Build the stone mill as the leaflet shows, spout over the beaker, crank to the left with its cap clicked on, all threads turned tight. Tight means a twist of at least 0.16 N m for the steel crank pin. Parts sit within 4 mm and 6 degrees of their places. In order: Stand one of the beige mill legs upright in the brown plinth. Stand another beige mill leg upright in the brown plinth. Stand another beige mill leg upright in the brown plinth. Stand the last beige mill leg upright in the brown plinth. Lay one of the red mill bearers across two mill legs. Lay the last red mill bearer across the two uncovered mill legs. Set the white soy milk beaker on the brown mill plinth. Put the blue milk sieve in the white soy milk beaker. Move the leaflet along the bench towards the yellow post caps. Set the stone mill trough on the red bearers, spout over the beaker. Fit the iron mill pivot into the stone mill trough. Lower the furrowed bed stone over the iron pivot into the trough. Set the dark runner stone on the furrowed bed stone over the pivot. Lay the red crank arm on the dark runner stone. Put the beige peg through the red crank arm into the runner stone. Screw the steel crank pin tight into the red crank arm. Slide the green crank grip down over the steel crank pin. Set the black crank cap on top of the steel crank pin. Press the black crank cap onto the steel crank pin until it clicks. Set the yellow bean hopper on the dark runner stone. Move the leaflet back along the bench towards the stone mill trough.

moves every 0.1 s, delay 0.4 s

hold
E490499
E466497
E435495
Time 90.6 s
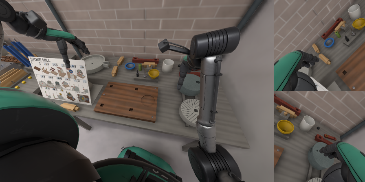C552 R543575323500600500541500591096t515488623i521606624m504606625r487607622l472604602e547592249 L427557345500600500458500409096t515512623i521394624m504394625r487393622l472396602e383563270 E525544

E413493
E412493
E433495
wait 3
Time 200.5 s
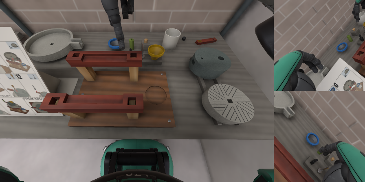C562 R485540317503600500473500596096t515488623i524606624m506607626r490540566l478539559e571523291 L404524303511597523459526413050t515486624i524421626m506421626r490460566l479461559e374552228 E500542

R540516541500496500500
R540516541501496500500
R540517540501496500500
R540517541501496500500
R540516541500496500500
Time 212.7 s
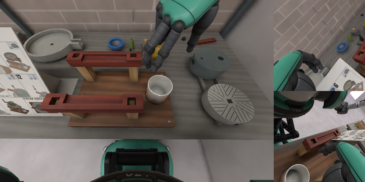C562 R519541292502600502414503449096t515488623i524604625m506606626r490541565l478539559e600537277 L404524303511597523459526413050t515486624i524421626m506421626r490460566l479461559e374553227 E500542

B501530499
B501544498
B501552498
B502552499
B502545499
B501532499
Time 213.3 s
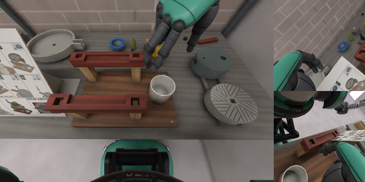C562 R519541293502600502414502449096t515488623i524604625m506606626r490541566l478539559e596537277 L404523303510597523458525413050t515486624i524421626m506421626r490460566l479461559e370553228 E500542

B501516499
hold
hold
hold
hold
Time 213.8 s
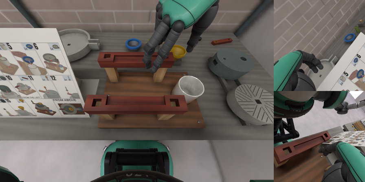C562 R519541292503600502414503449096t515488623i524604625m506606626r490541566l478539559e601537276 L404524303512597523459526413050t515486624i524421626m506421626r490460566l479461559e375553227 E500542

hold
hold
hold
hold
hold
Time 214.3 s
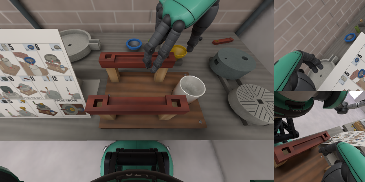C562 R519541293502600502414503449096t515488623i524604625m506606626r490541566l478539559e599537276 L404524303511597523459525413050t515486624i524421626m506421626r490460566l479461559e373553227 E500542

hold
R495495515500507500500
R491491530500513500500
R487489541500518500500
R487492544500519501500
